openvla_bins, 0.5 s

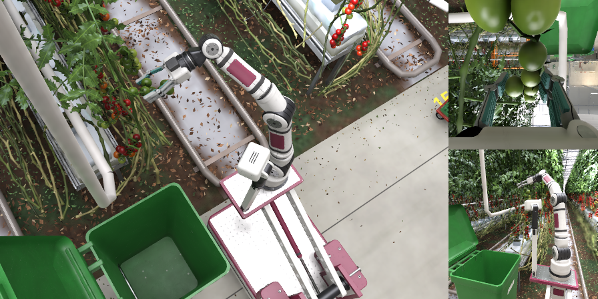R -250 -194 1419, -84 53 10, 48 83 -29, 57. Camera 2789, 10 -37 -92

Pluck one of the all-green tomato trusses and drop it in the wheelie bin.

131 155 146 137 128 113 107
